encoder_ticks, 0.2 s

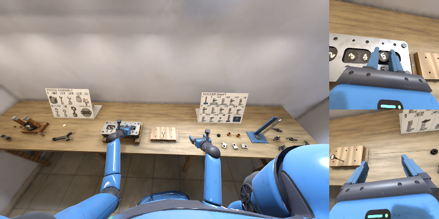R joints 22 -20 121 18 -54 157, 461 -308 168, 76 -4 -65, -5 -100 0, 94. L joints 6 8 83 26 -43 147, 655 209 128, 77 -22 -60, -27 -96 1, 29. Torso joints 801. Base. Camera 109 -11 906, 66 -10 -74, -15 -99 0
2294,1816,3423,2248,1435,3834,94,2117,2138,2997,2346,1557,3723,29,801,0,0,2048

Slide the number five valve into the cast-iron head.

2293,1816,3423,2248,1435,3835,94,2117,2139,2997,2345,1557,3723,40,801,0,0,2048
